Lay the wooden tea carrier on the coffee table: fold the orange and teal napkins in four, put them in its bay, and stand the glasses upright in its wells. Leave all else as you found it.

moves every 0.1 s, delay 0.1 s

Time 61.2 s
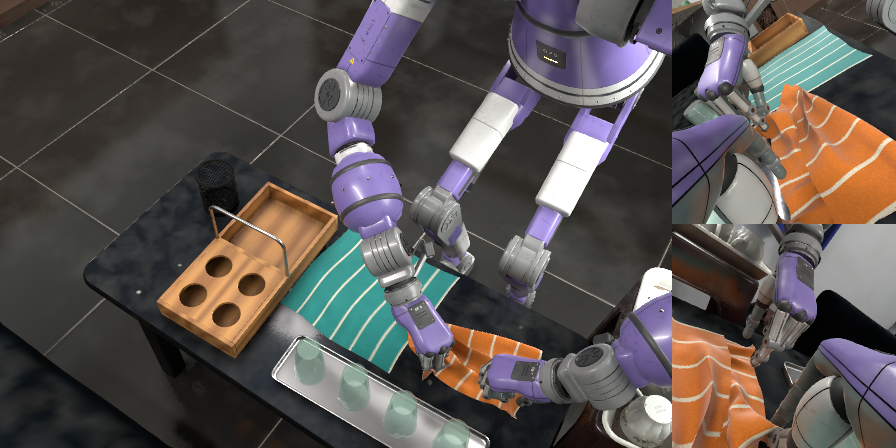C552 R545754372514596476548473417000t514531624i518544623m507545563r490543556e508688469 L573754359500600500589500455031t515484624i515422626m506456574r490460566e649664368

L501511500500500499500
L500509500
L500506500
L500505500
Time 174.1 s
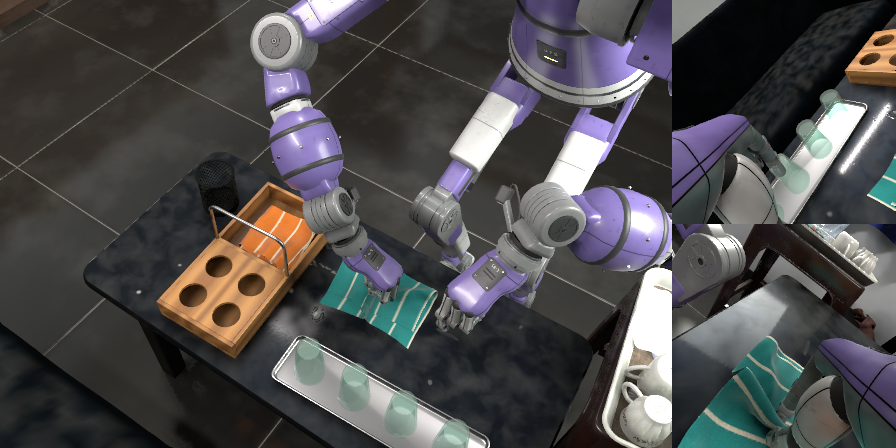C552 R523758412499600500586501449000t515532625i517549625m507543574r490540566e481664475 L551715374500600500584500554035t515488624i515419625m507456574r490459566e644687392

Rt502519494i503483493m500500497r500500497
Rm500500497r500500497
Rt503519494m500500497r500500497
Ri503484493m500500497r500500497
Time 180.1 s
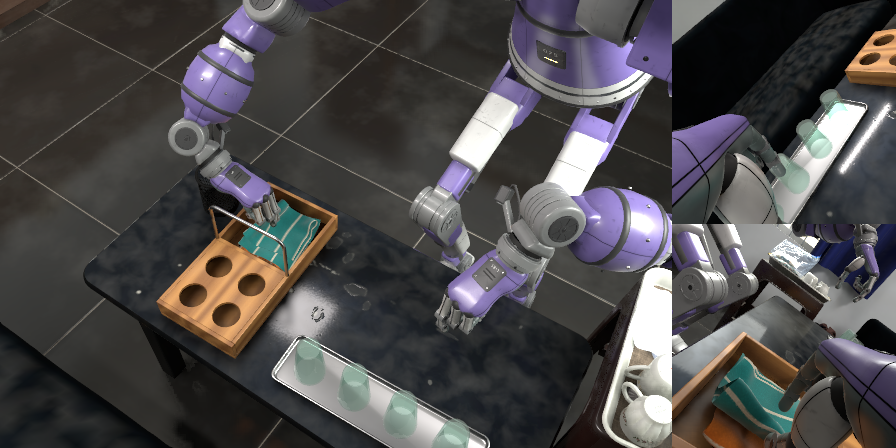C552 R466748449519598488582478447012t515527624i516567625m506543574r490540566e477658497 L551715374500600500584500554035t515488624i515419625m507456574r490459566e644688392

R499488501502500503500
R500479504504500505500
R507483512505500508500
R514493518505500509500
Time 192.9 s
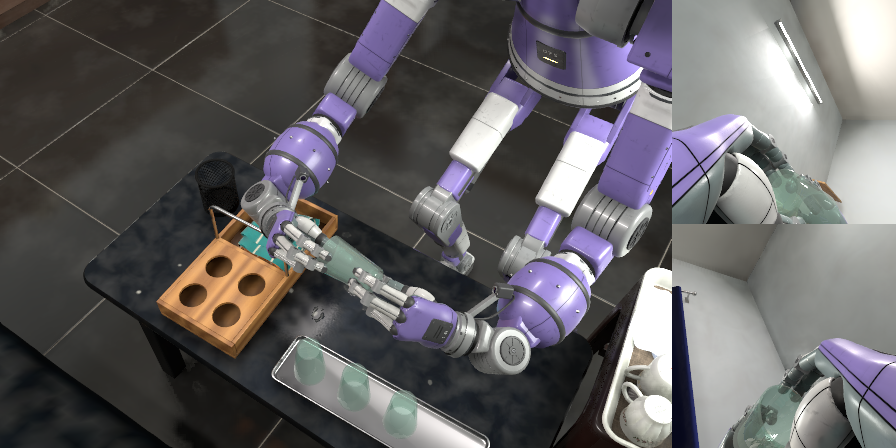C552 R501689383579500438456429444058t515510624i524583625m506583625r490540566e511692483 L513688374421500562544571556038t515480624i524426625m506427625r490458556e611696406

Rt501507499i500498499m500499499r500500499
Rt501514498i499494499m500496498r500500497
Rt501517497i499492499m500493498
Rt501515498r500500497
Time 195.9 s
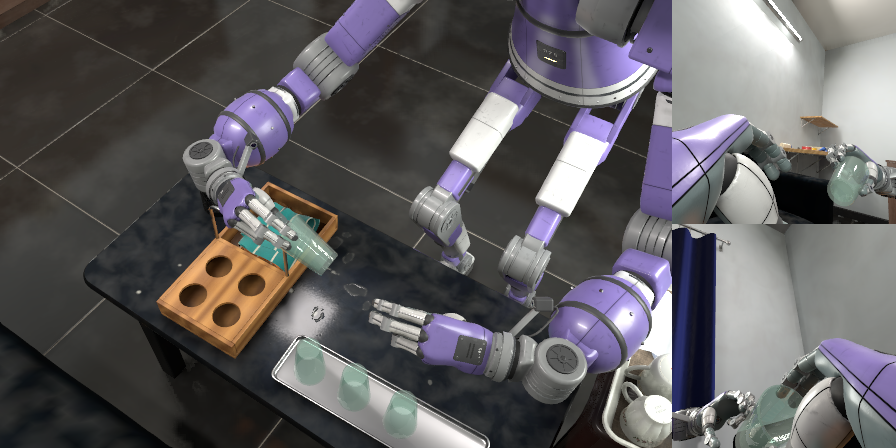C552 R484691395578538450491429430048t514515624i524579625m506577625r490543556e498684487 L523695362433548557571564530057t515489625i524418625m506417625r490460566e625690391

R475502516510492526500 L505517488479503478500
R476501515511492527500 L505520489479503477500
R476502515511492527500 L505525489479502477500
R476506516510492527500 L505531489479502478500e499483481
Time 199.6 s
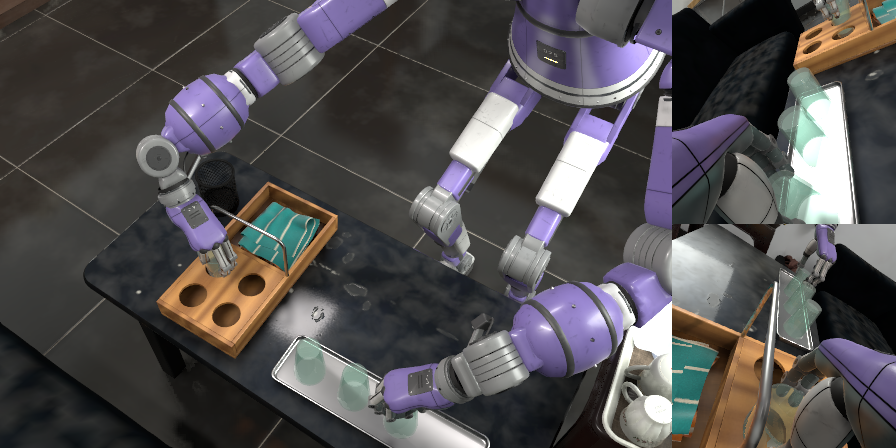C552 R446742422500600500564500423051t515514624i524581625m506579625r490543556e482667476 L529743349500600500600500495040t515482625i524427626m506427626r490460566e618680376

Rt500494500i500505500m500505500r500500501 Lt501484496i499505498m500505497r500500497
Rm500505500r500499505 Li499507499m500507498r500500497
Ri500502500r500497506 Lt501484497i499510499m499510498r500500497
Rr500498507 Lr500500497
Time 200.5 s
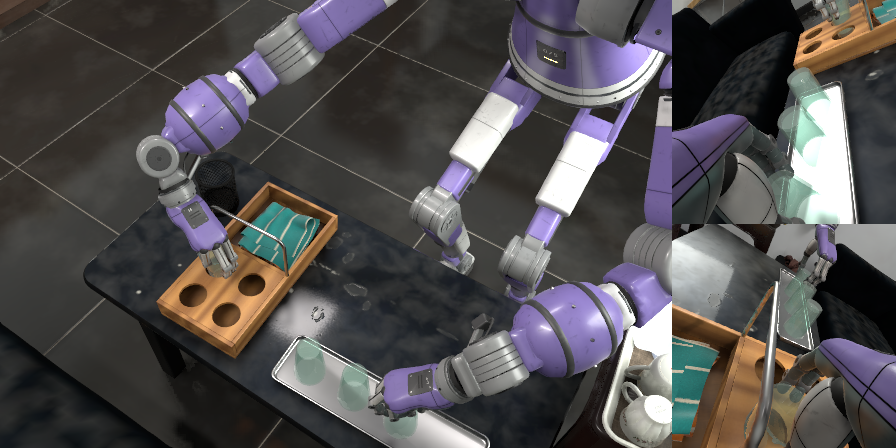C552 R446742422500600500564500423062t515508624i524585625m506585625r490540566e482667476 L529743349500600500600500495038t515480624i524427625m506427625r490460559e618680376

R500498500 L500498500
R500486500 L500486500r500499499
R501470500 L500471500
R502457499 L498460502501500500500
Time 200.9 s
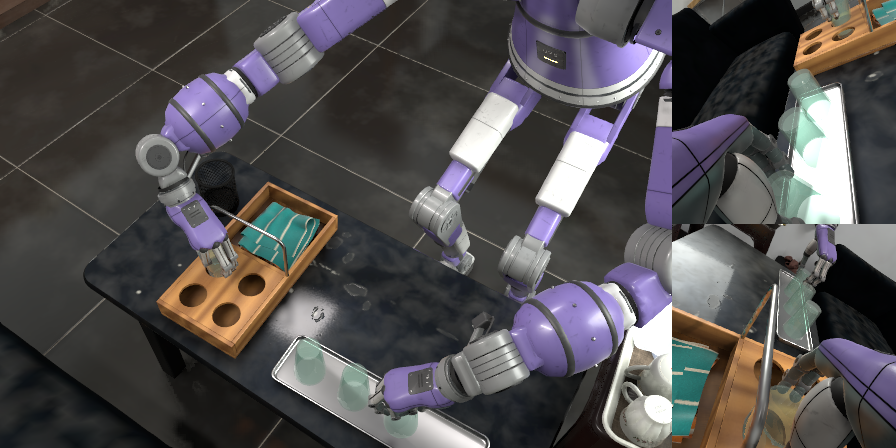C552 R446740422500600500564500423062t515508624i524585625m506585625r490540566e482667479 L529741349500600500600500495038t515480624i524427625m506427625r490458557e619680376

R505452497500500499500 L497456505503500502500
R510452493497502492500 L496456506509499510500
R516455489494505484500 L496462508516498517500
R519456486493506481500 L494463510520498521500
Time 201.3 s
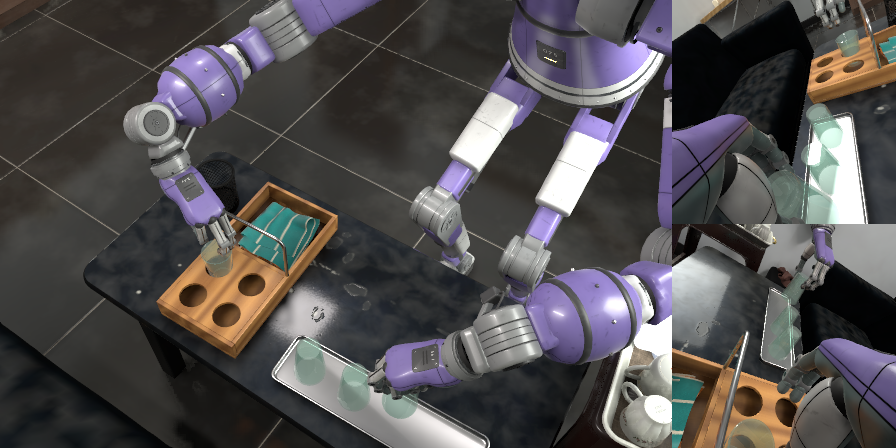C552 R448721420504600498563496423062t515508624i524585625m506585625r490540566e479664488 L528723351494600506600507496038t515480624i524427625m506427625r490458556e623677372

R521458486493505481500e498497503 L493462512521498523500
R522463485492506480500 L492465513521497523500
R522469484491507478500 L492471514521497522500
R521480485491507475500 L491477514520497522500
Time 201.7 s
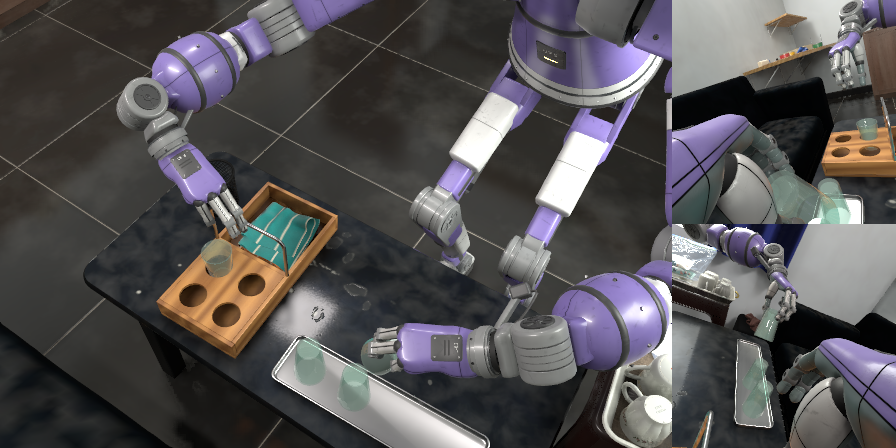C552 R458702414530594486552472419062t515508624i524585625m506585625r490540566e479663490 L524707357462586533592538506038t515480624i524427625m506427625r490458556e628680376

R520488486489508472500 L491482514520497522500
R519494487489509471500 L491486515520498522500
R520496487489509471500 L491487516521498522500t503483497r499499500
R521496486489509471500 L491489516520498522500
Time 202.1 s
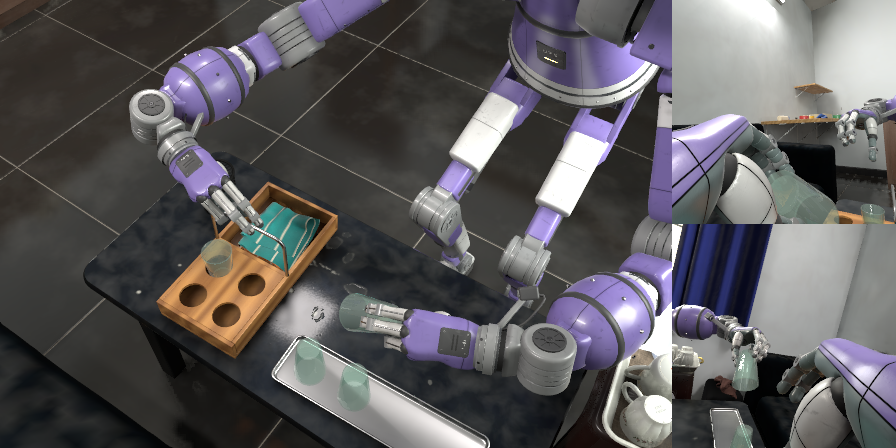C552 R468695407560573468526444421062t515508624i524585625m506585625r490540566e484670488 L519697364437556553575561525038t515480624i524427625m506427625r490458556e625688387

R523496486489509471500 L490490515520497521500
R522497486489509471500 L491492514517498518500
R522498486488508471500e531525496 L493493512514498515500
R520499487489508473500 L494494508510498512500
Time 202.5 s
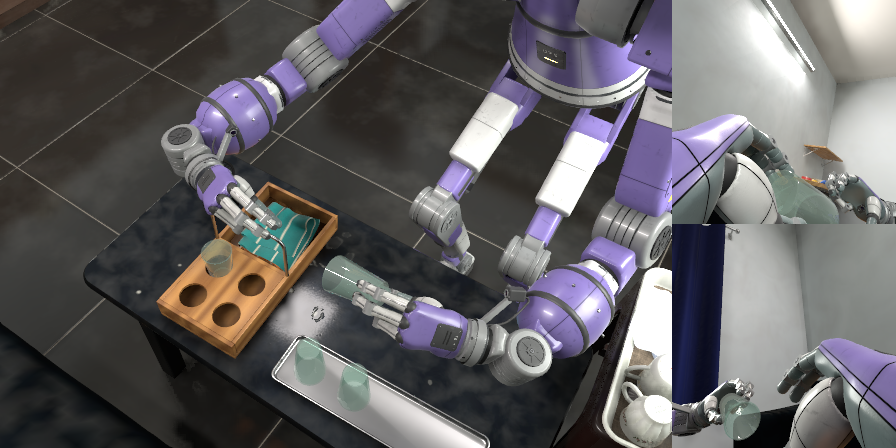C552 R478691400578536449488429431062t515508624i524585625m506585625r490540566e495682487 L515691371424518562554570546038t516481624i524427625m506427625r489457556e616695401

R519499488491508475500 L495496507508499509500
R521499487494505484500 L497498504505500505500
R523498485497502494500
R523498483
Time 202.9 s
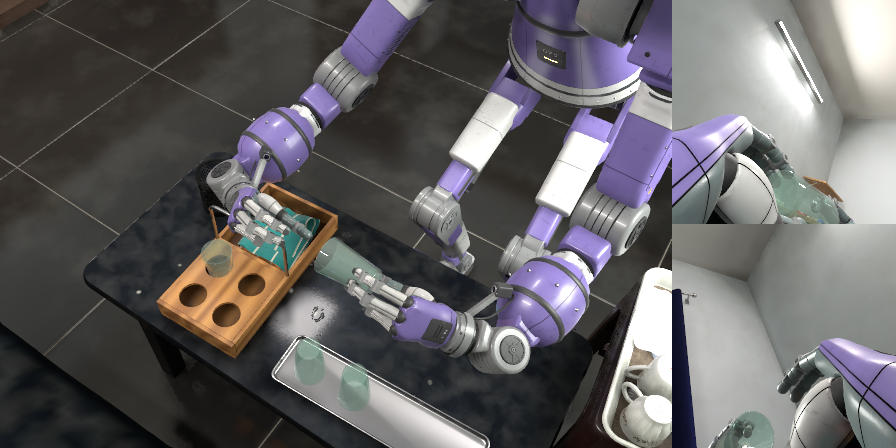C552 R487689394579501439457429444062t515508624i524585625m506585625r490540566e508690485 L513689374421500561544570556038t516481624i524427625m506427625r489457556e611696407

R523499482
R522499483
R520500485
R515500489
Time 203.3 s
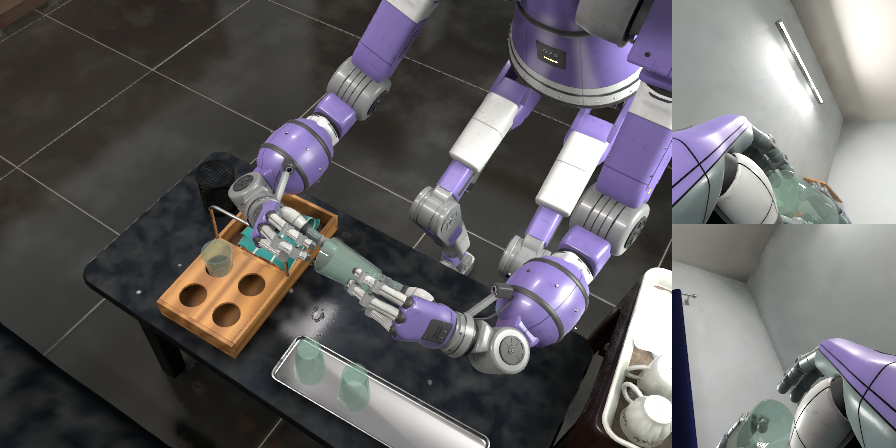C552 R496689386579500438457429444062t515508624i524585625m506585625r490540566e514693482 L513689373421500562544570556038t516481624i524427625m506427625r489457556e611696407

R511500492
R506500496 Lt501482496
hold
hold
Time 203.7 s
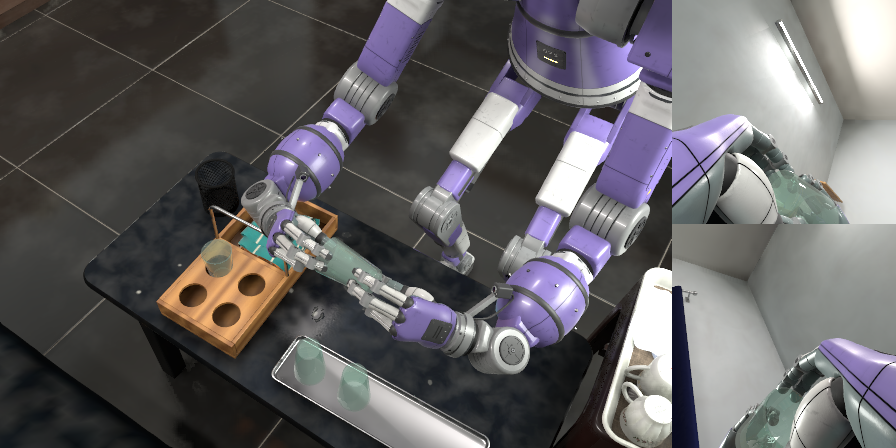C552 R501689383579500438457429444062t515508624i524585625m506585625r490540566e516694481 L513688373421500562544570556038t515481624i524427625m506427625r489457556e611696407

R500500500
Rt500502500i500497500m500498500
Rt500508500i500492500m500492500
Rt500501500i500499500m500499500
Rt500507500i499497500m500497500r500500499
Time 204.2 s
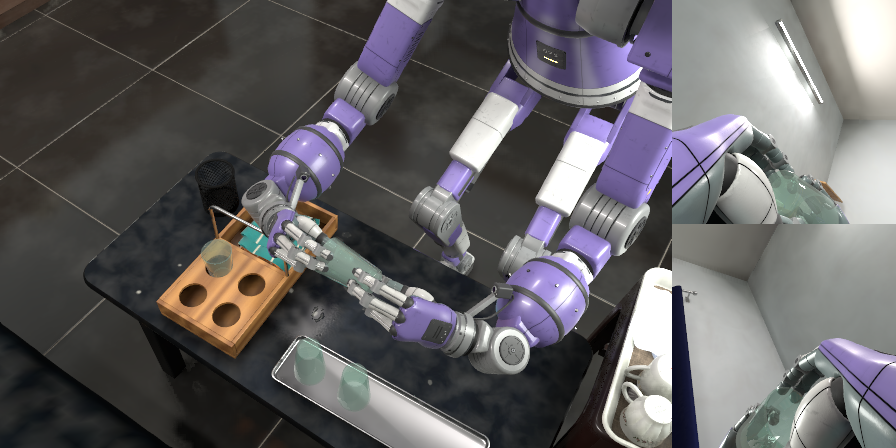C552 R501689383579500438457429444057t515510624i524582625m506582625r490540566e516694481 L513688373421500562544570556038t515481624i524427625m506427625r489457556e611696407

Rt500503500i500496500m500497500r500500501
Rt500504500i500495500m500495500r500500501
Rt500498500i500495500m501500500
Rt500505500i500499500m500498500r500500499
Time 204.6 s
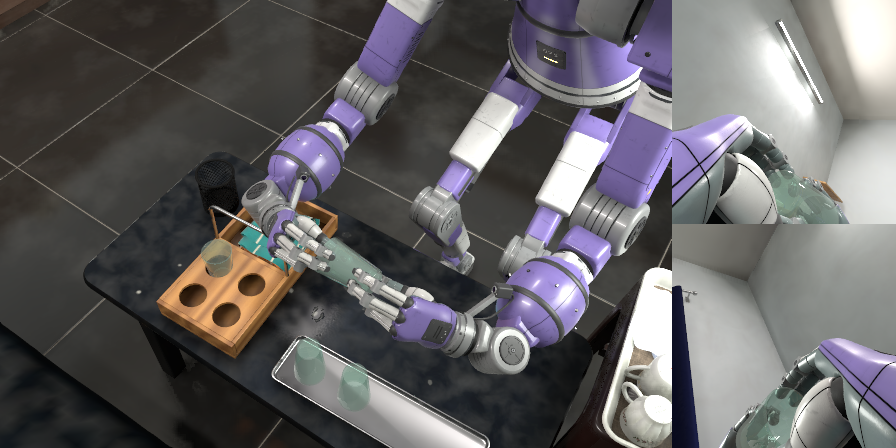C552 R501689383579500438457429444050t515514625i524578625m506579625r490540567e516694481 L513689373421500562544570556038t515481624i524427625m506427625r489457556e611696407

Rt501513499i499496500m500495499r500500497
Rt502520497i499493499m500492498
Rt501518497m500492498r500500497
Rt501518497i499490499m500490498r500500497
Rr500500497
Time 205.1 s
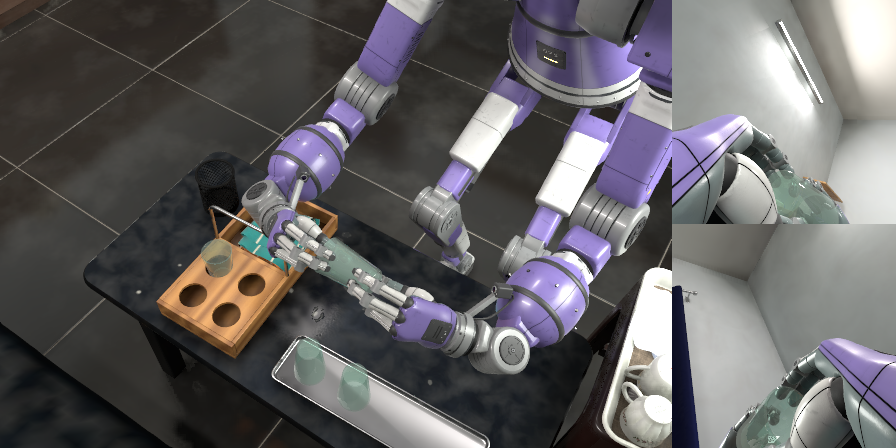C552 R501689383579500438457429444047t515516625i524578626m506579625r490540564e516694481 L513688373421500561544570556038t515481624i524427625m506427625r489457556e611696407

Rr500500497
Rr500501497
Lt501486498i499507499m501506499
Rr500501497 Lt501495499i499503499m500502499
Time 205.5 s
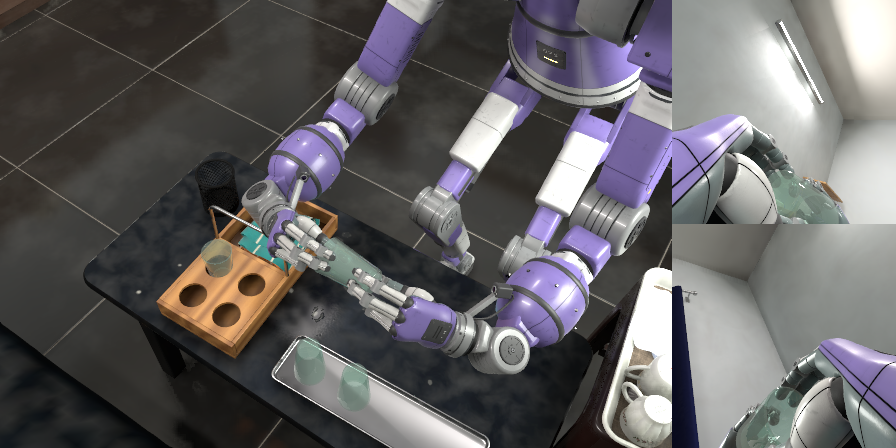C552 R501689383579500438457429444047t515516625i524577626m506579625r490540560e516694481 L513689373421500561544570556038t515481624i524427625m506427625r489457556e611696407

Lt500501500i500499500m500499500
Lt500501500
Ri499491498r500501499 Lt500501500i500498500m500498500
Lt500502500i500497500m500497500
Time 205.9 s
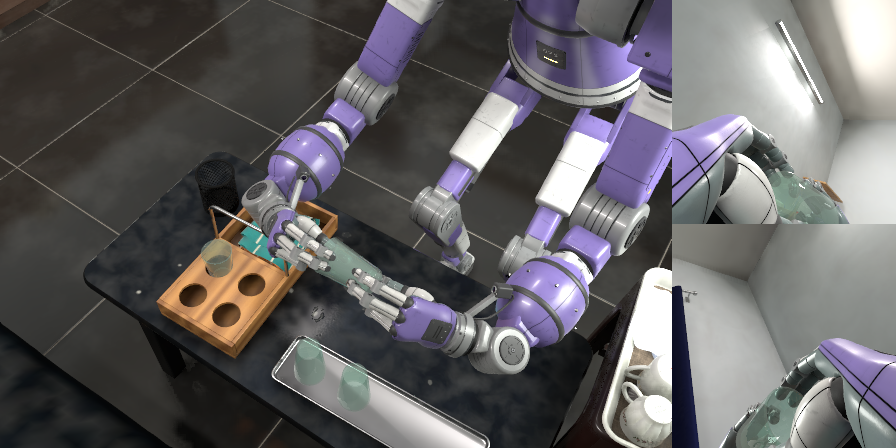C552 R501689383579500438457429444047t515516625i524577626m506578625r490541557e516694481 L513688373421500561544570556042t515483624i524426625m506426625r489457556e611696407

Lt500504500i500495500m500494500r500500501
R500500500 Lt500507500i500493500m500493500r500502505
Lt500505500i500494500r500501505
Lm500497500r501501505
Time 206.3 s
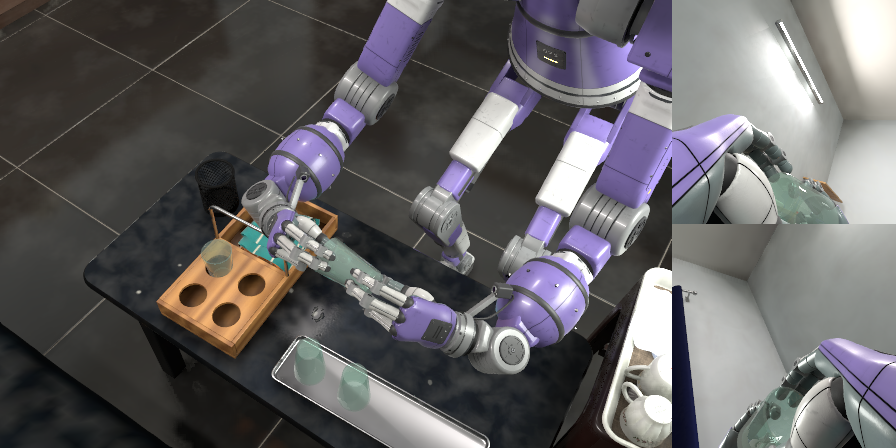C552 R501689383579500438457429444047t515515625i524577625m506578625r490542556e516694481 L513688373421500562544570556054t514488624i524420625m506419625r489458559e611696407

Lr501501505
hold
Lr500501503
hold
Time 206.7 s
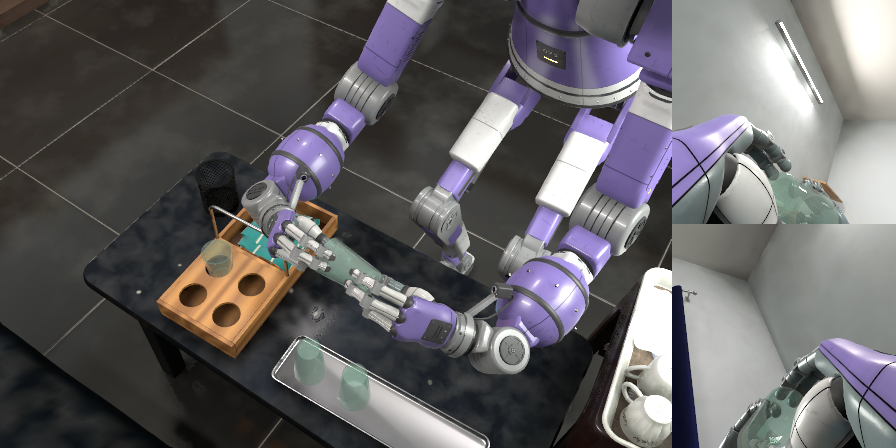C552 R501689383579500438457429444047t515515625i524577625m506578625r490542556e516694481 L513688373421500562544570556057t514490624i524418625m506417625r490460565e611696407

R499500501 L502500499
R489500509e491497505 L510502492
R477501517 L519504483499500499500
R474501518504498507500 L516505484492501492500
R478501515507496516500 L506505490484502483500e525492473
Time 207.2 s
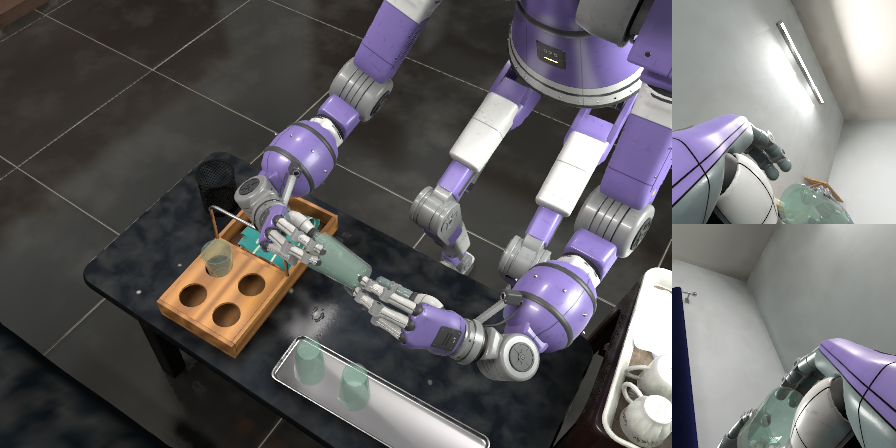C552 R496689387579500438457429444047t515515625i524577625m506578625r490542556e513693483 L517689370421501561544570556057t514490624i524418625m506417625r490460566e613696405

R482500513510494523500 L499505494480503478500
R484500511512493526500 L497507495480503478500
R484499510512493527500 L495510495480502478500
R483500511512493527500 L493514495479502478500
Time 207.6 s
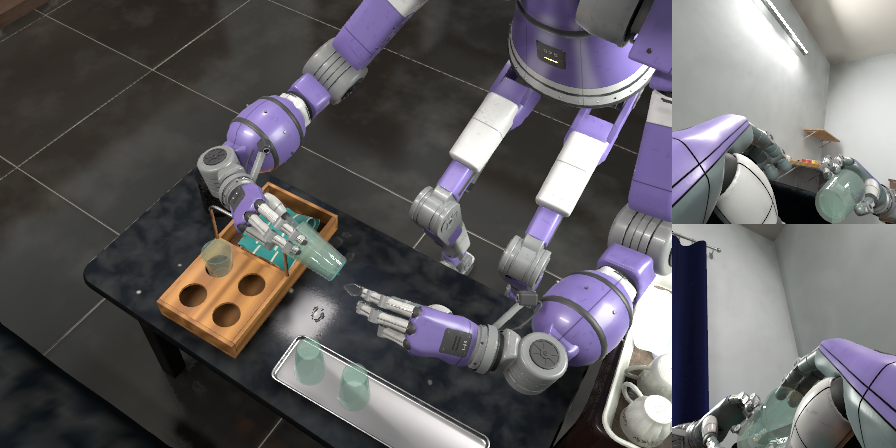C552 R488691393578533447484429432047t515515625i524577625m506578625r490542556e500686488 L518693366429539559566567535057t515490624i524418625m506417625r490460566e622692393

R483501511512493527500 L493516496479503478500
R483502512513493528500e472472509 L493518497479503477500
R484505511513493528500 L493523497480502478500
R484508511512493528500 L492528497479502478500
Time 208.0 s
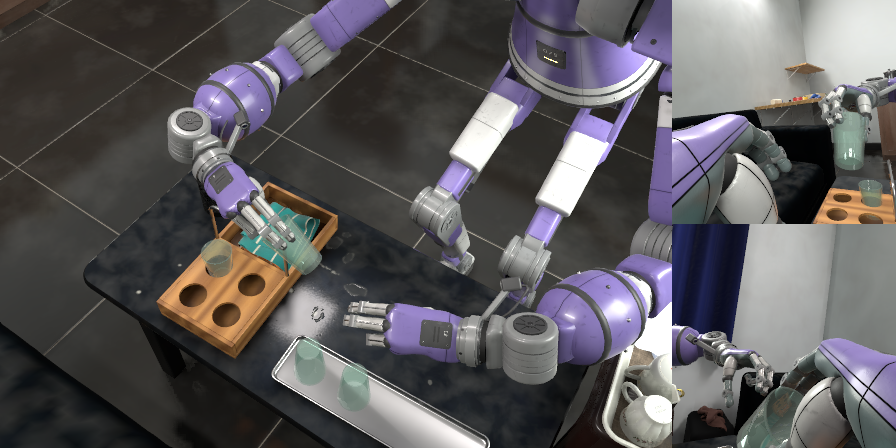C552 R481693398562570465518444419047t515515625i524577625m506578625r490542556e488675491 L516702364451575544586549513057t515490624i524417625m506417625r490460566e624684380

R484518512511494525500 L492533496480503478500
R482528514510494524500 L492536496480503479500
R481536514510494522500 L493534497482502481500
R483538513509495519500 L494528498485501485500
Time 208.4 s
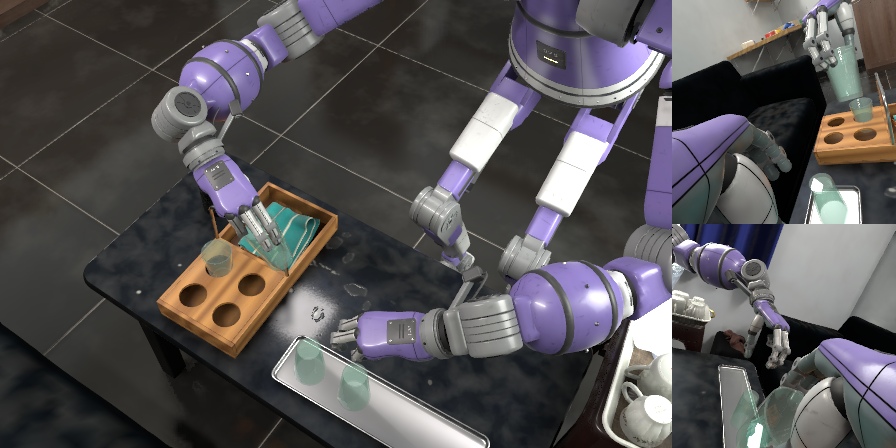C552 R472702404531594484543471415047t515515625i524577625m506578625r490542556e482667493 L513717362480596518598521499057t515490624i524417625m506417625r490460566e616678374

R485536512508496517500 L495521498488501488500
R487530510506496514500 L496516499492501491500
R490522507504497511500 L498509500495501495500
R494516504503498508500
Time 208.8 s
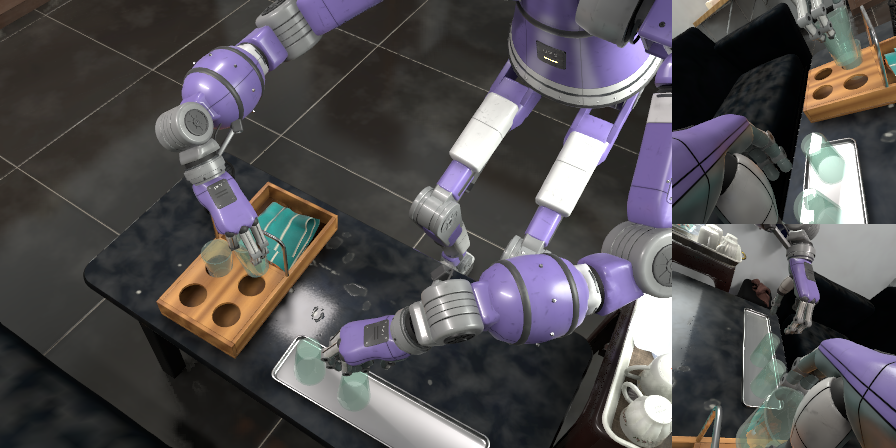C552 R464717410508600497554493416047t515515625i524577625m506578625r490542556e482667493 L512727360498600501600502495057t515490624i524417625m506417625r490460566e608677374

R497509503502499505500
hold
hold
hold
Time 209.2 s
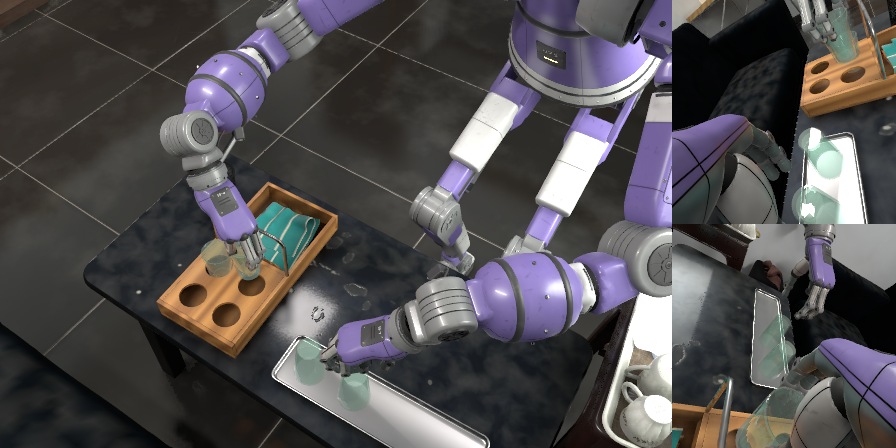C552 R462722412500600500556500417047t515515625i524577625m506578625r490542556e482668493 L512728360500600499600500494057t515490624i524417625m506417625r490460566e608677375

R500504500 L498504500
R500514500500501500500 L495514501501499500500
R500522499 L493522502
R500525499 L495524502
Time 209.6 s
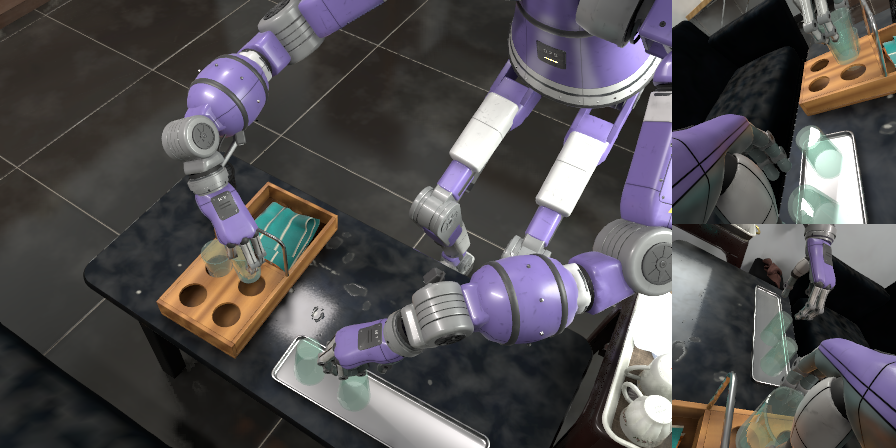C552 R462726412500600500555500416047t515515625i524577625m506578625r490542556e483668492 L511732361500600500600500495057t515490624i524417625m506417625r490460566e606678376

R500524500 L497522501
R501524500 L499519501
R500521500 L500514500
R500518500 L500511500
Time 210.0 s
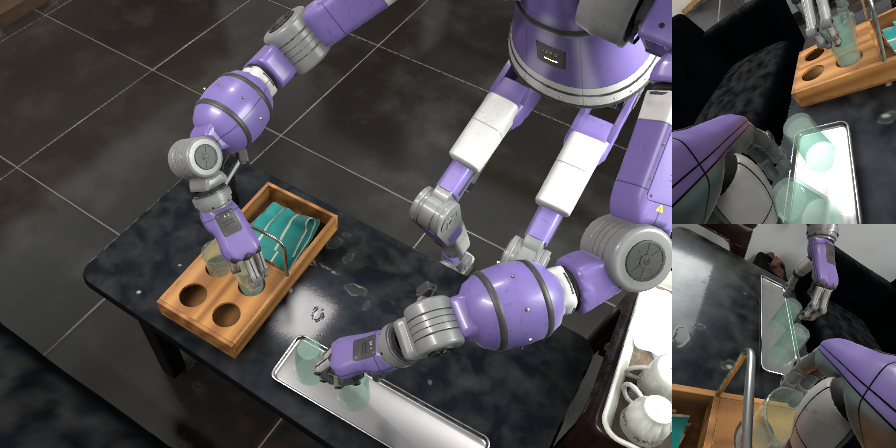C552 R462736411500600500555500416047t515515625i524577625m506578625r490542556e485672489 L509740361500600500600500495057t515490624i524417625m506417625r490460566e603679379

R500514500 L500507500
R500510500 L500503500
R500507500
L500500500
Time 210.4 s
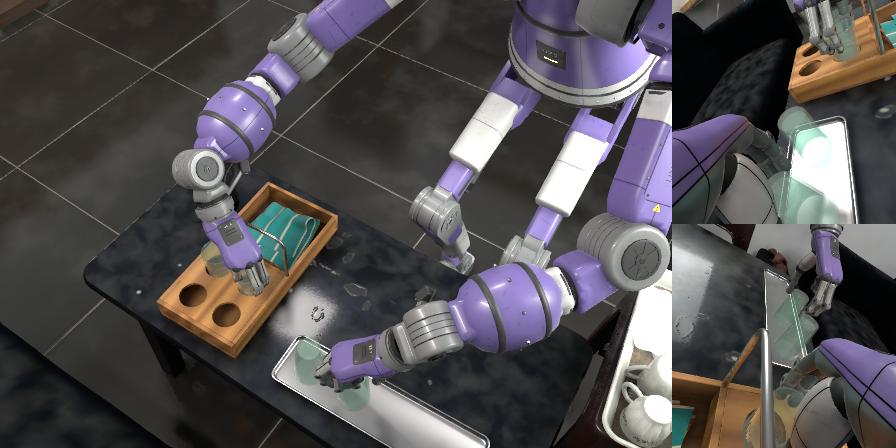C552 R462742411500600500555500416047t515515625i524577625m506578625r490542556e487674487 L509743361500600500600500495057t515490624i524417625m506417625r490460566e602680380

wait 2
Rt500510499i500495500m500495499 Lt500495500i500505500m500505500
Rt500501500i500499500m500499500 Lt500489500i500511500m500510500
Rt500499500i500501500m500501500 Lt500488500i500512500m500512500
Rt500499500i500502500m500502500 Lt501499500i500501500m500501500
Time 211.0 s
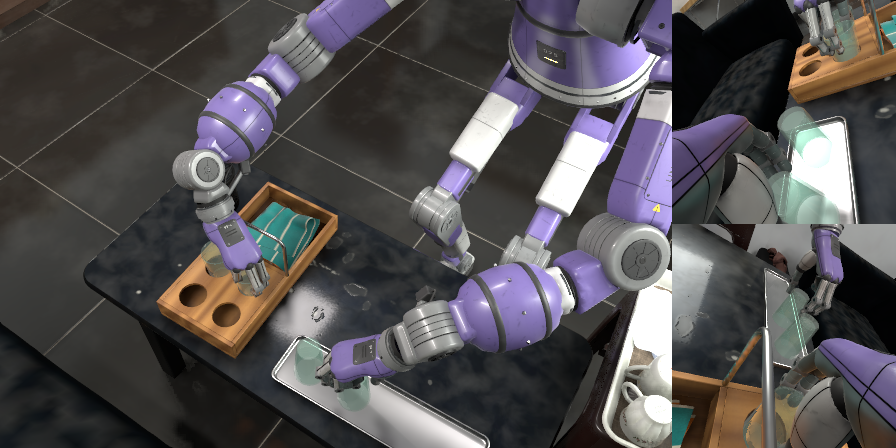C552 R462742411500600500555500416048t515514625i524577625m507578625r490542556e487674486 L509743361500600500600500495048t515485624i524422625m506422625r490460566e602680380

Rt500499500i500502500m500502500 Lt501496499i499500500m500500499r500500499
Rt500498500i500503500m500503500 Lt501488498i499503499m500503498r500500497
Rt500494500i500506500m500506500r500499503 Lt501484497i499507499m500506498
Rt500495500m500504500r500499505 Lr500500497
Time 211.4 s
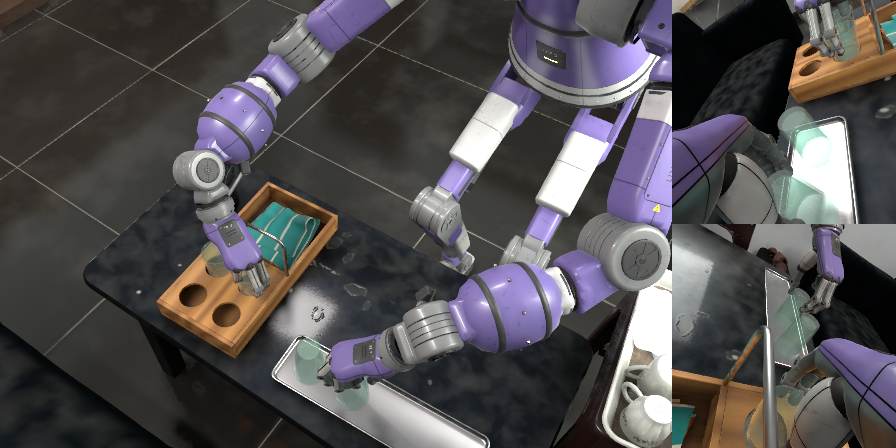C552 R462742411500600500555500416053t515513625i524580625m507581625r490542556e487674486 L509743361500600500600500495040t515480624i523425625m506425625r490460565e602680380

Rr500499505 Lt501485497i499510498m500509498r500500497
Rt500499500r500499506 Lm500510498
Rr500499505 Lt501485497r500500497
Lm500508498r500499497
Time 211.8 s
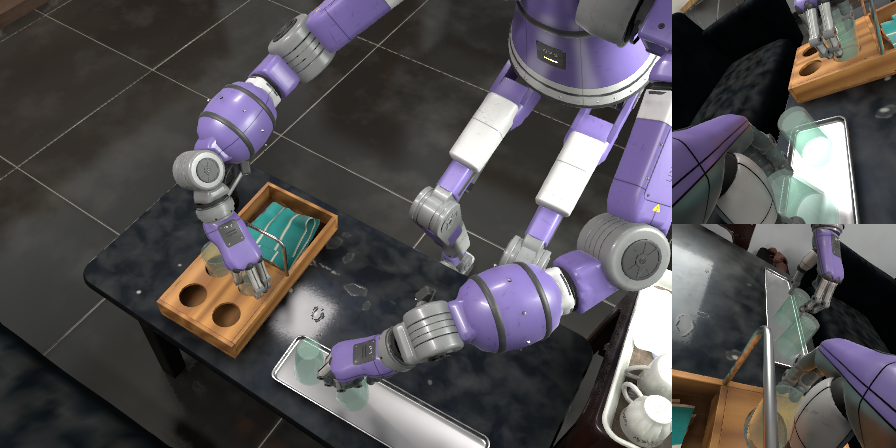C552 R462742411500600500555500416062t515508625i524585625m507585625r490541562e487674486 L509743361500600500600500495038t515480624i524426625m506426625r490460561e602680380

hold
Rr500500501
Lt501484497r500499498
R500493500 L500493500
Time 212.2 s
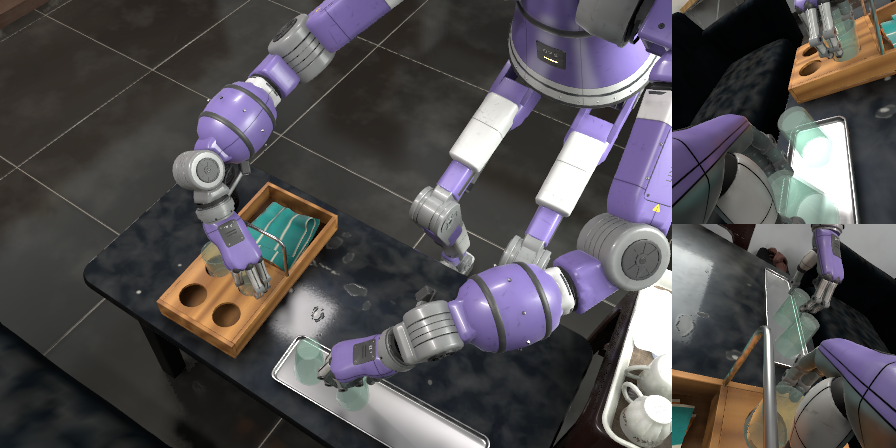C552 R462742411500600500555500416062t515508625i524585625m507585625r490540566e487674486 L509743361500600500600500495038t515480624i524426625m506426625r490459558e602680380

R500477500 L500479500
R501461500 L500465500501500500500
R503452499 L501457502502500501500
R505451496498501495500 L502457503506499506500
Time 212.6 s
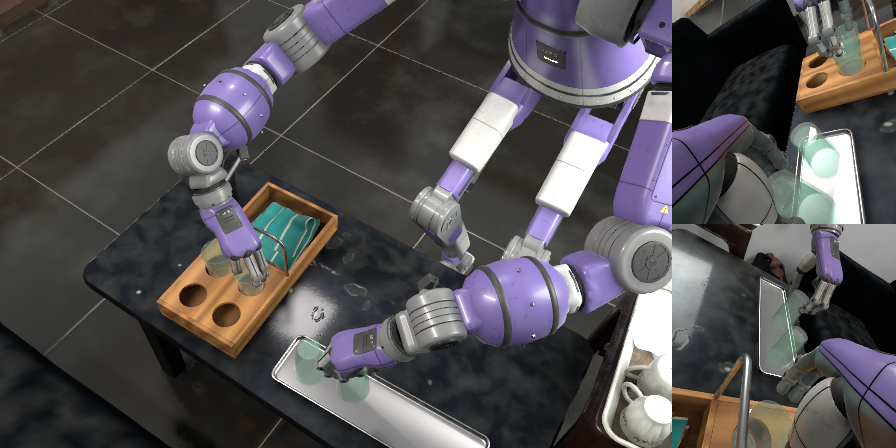C552 R463731411500600500555500416062t515508625i524585625m507585625r490540566e485672490 L509733361500600501600501495038t515480624i524427625m506426625r490458556e604679377

R508449494494503486500 L503459503513498514500
R511450492491505480500 L505462503518498520500
R513453490490505478500 L506463504520498522500
R513459490490505477500 L505464505521498522500
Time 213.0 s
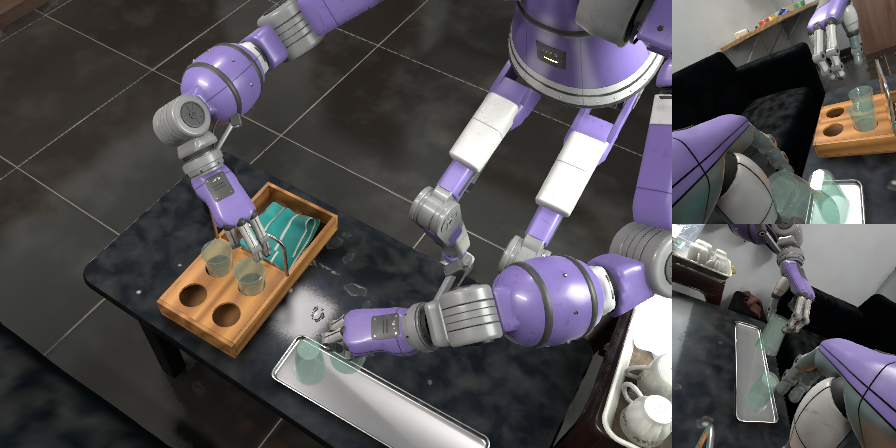C552 R467709408519598490549482415062t515508625i524585625m507585625r490540566e482668493 L510715363478595520597523500038t515480624i524427625m506426625r490458556e612679375

R512470490489506475500 L505468506521497522500
R512482491488507472500e509512498 L505474507520497522500
R512489492487507471500 L504480507520497523500
R512492492487507471500 L503484506521497522500
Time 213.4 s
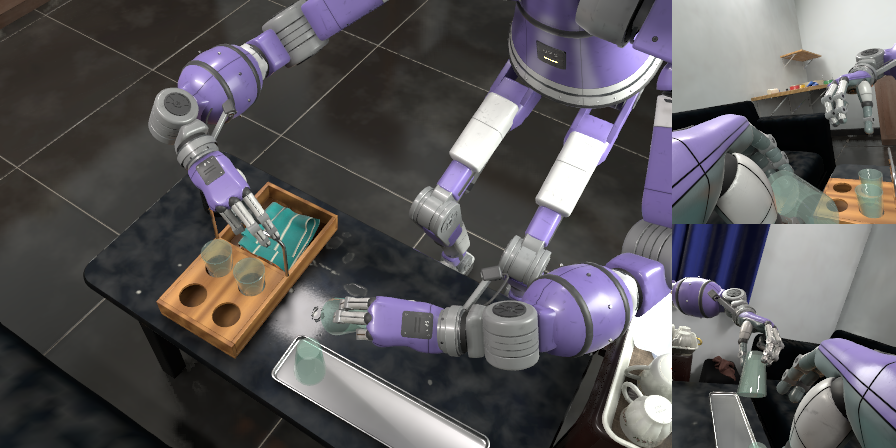C552 R474696403552581471528452417062t515508625i524585625m507585625r490540566e484671493 L511701367449573544585550515038t515480624i523427625m506427625r490458556e620684381

R513495491487508470500 L504487507521497522500
R513497491487508470500 L504488507520498522500
R513497491486508470500 L503490508520498522500
R513498491486507471500 L502491508519498521500
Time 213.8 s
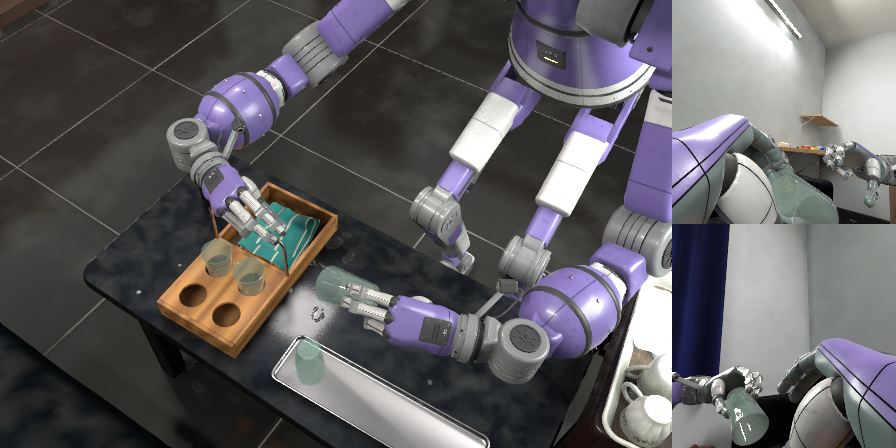C552 R480692399575545451494431427062t515508625i524585625m507585625r490540566e493680490 L512693370428537559565567536038t515480624i523427625m506427625r490458556e619692393

R514499491487507471500 L502493507516498517500
R516499490489506475500 L501494505512498513500
R519498487493504483500 L500495504509499510500
R522497485496502492500e518509496 L500497503507499507500
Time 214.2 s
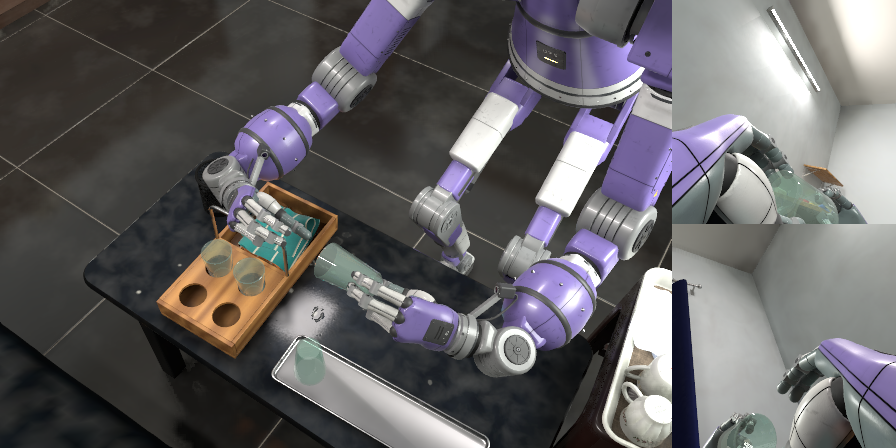C552 R486690394579505439460429442062t515508625i524585625m507585625r490540566e506690485 L513689373421506562547571553038t515480624i523427625m506427625r490458556e613696405

R524498483 L500499502
R523499483
R521500483
R518500486
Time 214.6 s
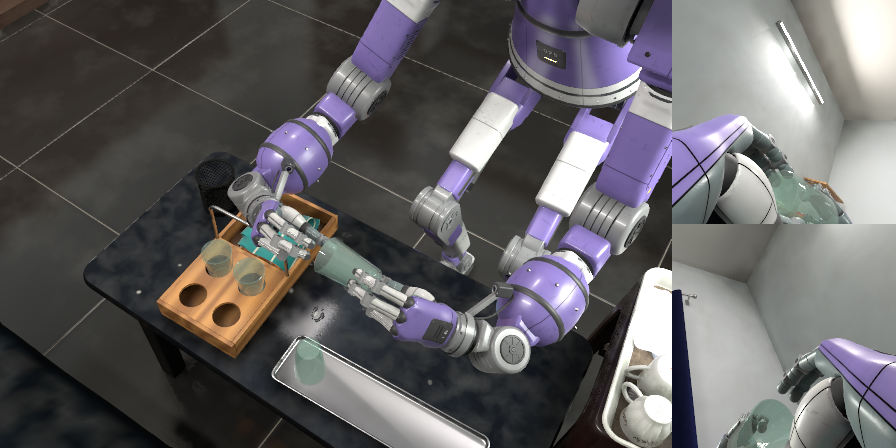C552 R496689387579500438457429445062t515508625i524585625m507585625r490540566e513693483 L513688373421500561543570556038t515480624i523427625m506427625r490458556e611697408

R513500490
R509500494
R504500497
hold
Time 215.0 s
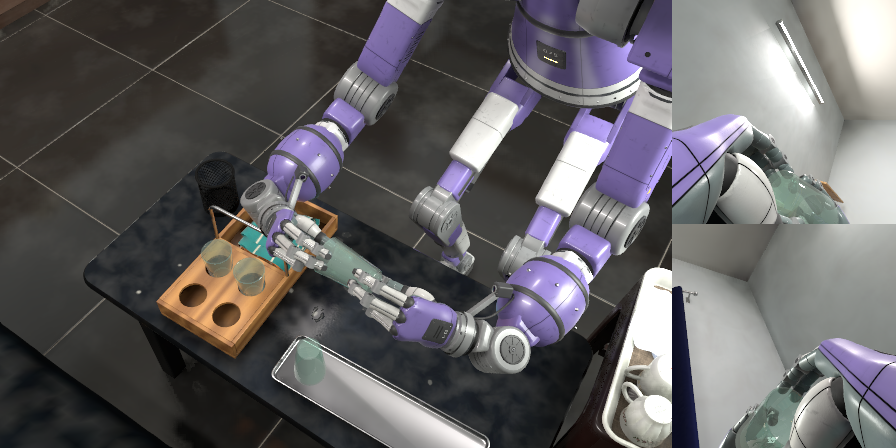C552 R501689383579500438457429445062t515508625i524585625m507585625r490540566e516694480 L513688373421500561544570556038t515480624i523427625m506427625r490458556e611697407

R500500500
hold
Rt500504500i500495500m500495500
Rt500509500i500489500m500489500
Rt500511500i500494500m500495500
Rt500504500i500495500m499500500
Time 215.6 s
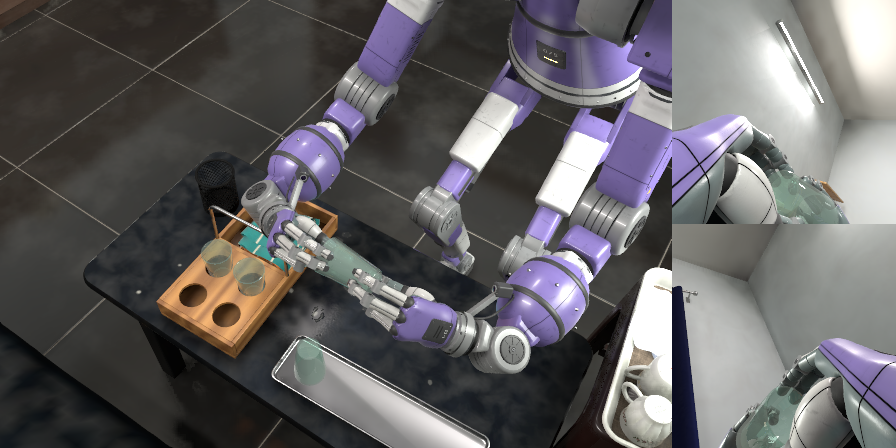C552 R501689383579500438457429445054t515511625i524580625m507580625r490540566e517694480 L513688373421500561544570556038t515480624i523427625m506427625r490458556e611697407

Rt500501499m500498499
Rt500507499i499494500m500493499r500500498
Rt501514498i499492499m500490498r500500497
Rt501517498i499491499m500490498 Lt503483496r500499500
Rt501518497i499490498m500489498r500500497
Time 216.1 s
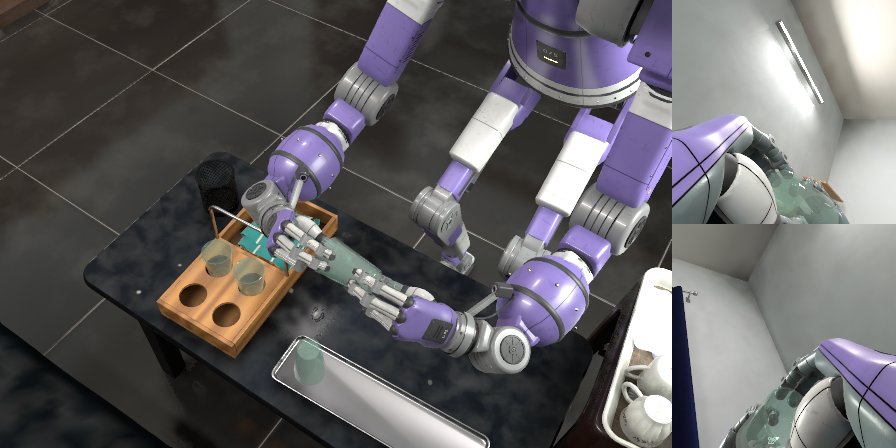C552 R501689383579500438457429445048t515514624i524577626m506578625r490540564e516694480 L513689374421500561544570556038t514480624i523427625m506427625r490458556e611697407

Rr500500497
hold
Rr500500497
hold
Rr500501497 Lt501490498i500504499m500504499
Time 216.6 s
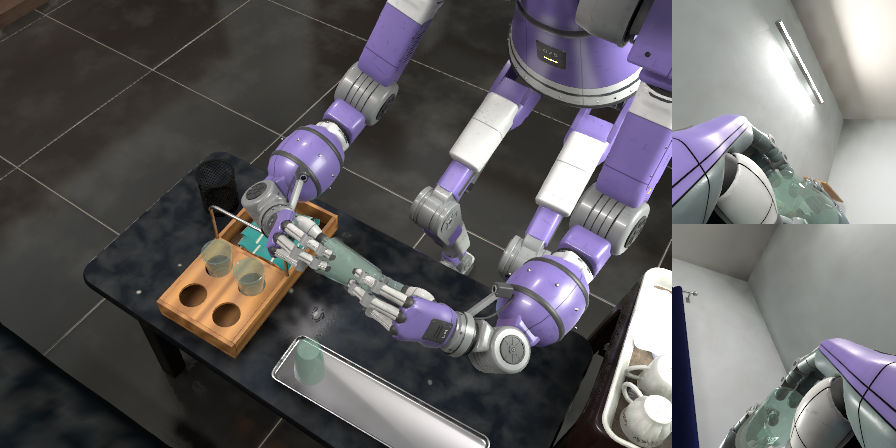C552 R501689383579500438457429445047t516515624i524576625m507578626r490540560e517694480 L513689374421500561544570556038t515480624i523427625m506427625r490457556e611696407

Lt500499500i500501500m500501500
Lt500501500i500499500m500499500
Rr500501498 Lt500501500i500498500m500498500
Lt500501500i500497500m500497500
Lt500501500i500497500m500497500
Lt501506500i500493500m500493500r500501503
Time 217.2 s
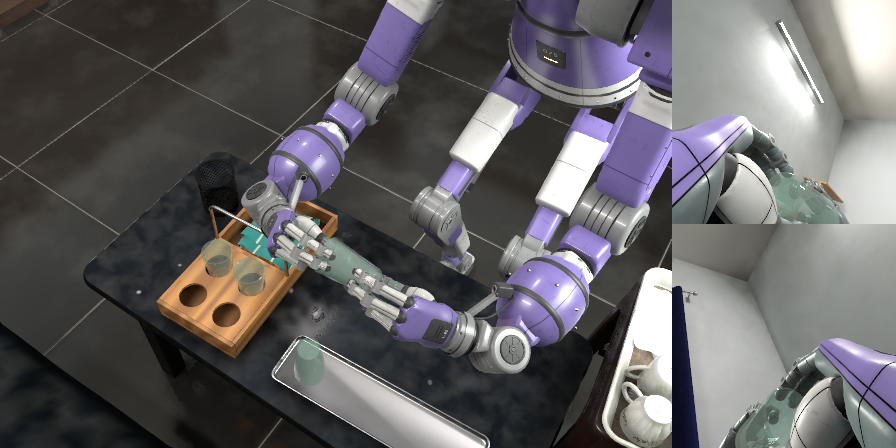C552 R501689383579500438457429445047t515514624i524576625m507577625r490542556e517694480 L513688373421500561544570556044t515484624i524425625m506425625r490457556e611696407

Lt501507500r500501505
Lt500505500i500495500m500495500r500501505
Lt500501500r500501505
Lr500501505
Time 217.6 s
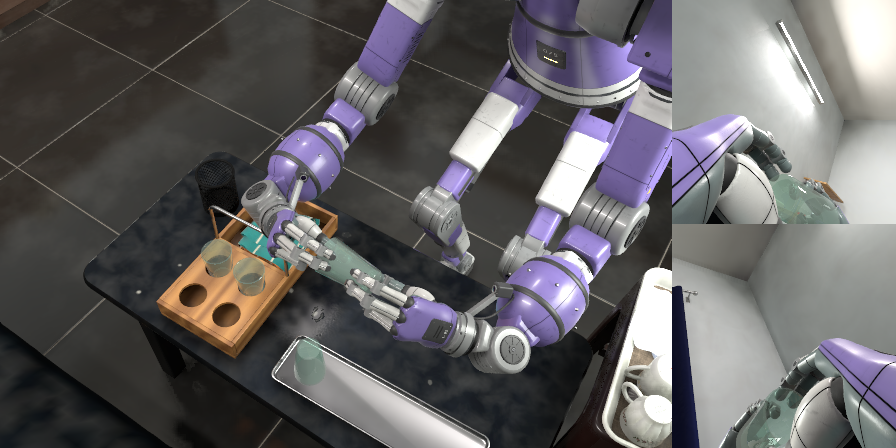C552 R501689383579500438457429444047t515514624i524576625m507577625r490542556e517694480 L513688373421500561544570556057t515490624i524419625m506418625r490458561e611696407

Lr500501504
hold
hold
R494500504 L504501496
